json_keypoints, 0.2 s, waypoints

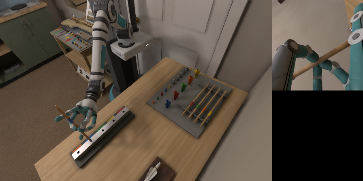R 594 -643 194, 66 -75 -4, 75 66 1, 4, tips 0 -10 132, 96 -31 142, 6 8 132, -6 8 131, -99 -33 140. Base. Camera 977 -563 718, -55 34 -76, 63 76 -11
{"arm": {"points": [515.5, -553.2, 199.0, 585.3, -651.4, 193.8, 603.3, -635.6, 194.0], "thumb": [0.0, -10.5, 131.5], "index": [96.3, -31.5, 142.3], "middle": [5.6, 7.7, 131.5], "ring": [-6.1, 7.9, 131.1], "little": [-99.4, -32.5, 140.3]}, "base": [0.0, 0.0, 0.000]}

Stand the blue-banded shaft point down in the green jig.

{"arm": {"points": [517.6, -554.1, 195.4, 588.9, -651.0, 190.2, 604.0, -637.8, 190.4], "thumb": [1.0, 5.5, 117.6], "index": [99.7, -32.6, 139.8], "middle": [-1.2, -4.8, 120.7], "ring": [-0.1, -2.2, 122.1], "little": [-99.6, -32.7, 140.5]}, "base": [-0.1, 0.1, 0.000]}
